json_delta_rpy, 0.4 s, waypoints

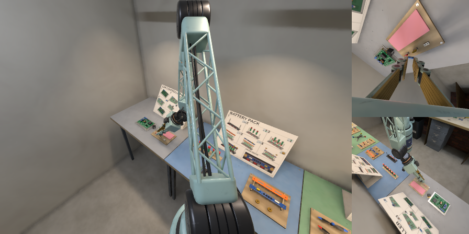R 633 -357 81, 62 15 -77, -58 75 -32, 18. Base. Camera 36 144 833, 51 -60 -62, -76 -65 0

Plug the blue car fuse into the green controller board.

{"arm": {"position": {"x": 79.6, "y": 0.2, "z": 3.0}, "rotation": {"roll": -18.6, "pitch": 15.9, "yaw": 13.5}, "grip": 0.00}, "base": {"forward": -0.1, "left": 0.0, "turn_left": 0.0}}
